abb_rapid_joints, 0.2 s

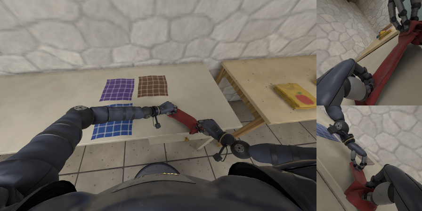R joints -11 84 -52 128 -71 -32 126, 351 -260 869, 42 21 -88, 79 40 47, 4, tips 15 33 127, 21 52 126, 3 52 127, -13 47 121, -28 49 109. L joints 60 13 -108 74 73 9 -7, 498 -149 815, 18 -50 -85, -29 80 -53, 0, tips 16 -45 122, 21 -57 126, 4 -56 126, -12 -50 122, -27 -52 109. Torso joints 753. Base. Head -5 55. Camera 121 -6 1454, 57 -5 -82, -9 -100 0
T_ROB_R: MoveAbsJ [-10.8,83.8,-52.0,127.7,-71.0,-32.1,125.7], vmax, fine, tool0;
T_ROB_R: g_MoveTo 4.3;
T_ROB_R: Set_thumb [14.9,32.9,126.7];
T_ROB_R: Set_index [21.3,52.4,126.2];
T_ROB_R: Set_middle [2.9,52.1,127.1];
T_ROB_R: Set_ring [-12.6,47.0,121.4];
T_ROB_R: Set_little [-28.1,49.1,108.8];
T_ROB_L: MoveAbsJ [59.8,13.5,-107.6,73.9,73.1,9.0,-7.2], vmax, fine, tool0;
T_ROB_L: g_MoveTo 0.0;
T_ROB_L: Set_thumb [15.8,-44.5,121.8];
T_ROB_L: Set_index [21.0,-56.6,125.7];
T_ROB_L: Set_middle [3.8,-56.5,125.5];
T_ROB_L: Set_ring [-12.4,-50.5,121.8];
T_ROB_L: Set_little [-27.2,-52.2,109.2];
Set_torso [753.2];
Set_base [0.0,0.0,0.0];
Set_head [-5.0,55.0];

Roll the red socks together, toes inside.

T_ROB_R: MoveAbsJ [-11.9,85.1,-52.4,127.8,-73.7,-33.5,128.3], vmax, fine, tool0;
T_ROB_R: g_MoveTo 0.0;
T_ROB_R: Set_thumb [15.8,48.1,122.7];
T_ROB_R: Set_index [20.8,45.8,124.0];
T_ROB_R: Set_middle [3.7,46.5,124.3];
T_ROB_R: Set_ring [-12.6,47.6,121.2];
T_ROB_R: Set_little [-27.9,49.0,108.7];
T_ROB_L: MoveAbsJ [59.7,13.1,-108.1,73.2,73.0,9.3,-6.8], vmax, fine, tool0;
T_ROB_L: g_MoveTo 3.9;
T_ROB_L: Set_thumb [14.8,-37.4,124.2];
T_ROB_L: Set_index [21.0,-55.9,125.5];
T_ROB_L: Set_middle [3.8,-56.4,125.5];
T_ROB_L: Set_ring [-12.3,-51.2,121.7];
T_ROB_L: Set_little [-27.1,-52.2,109.2];
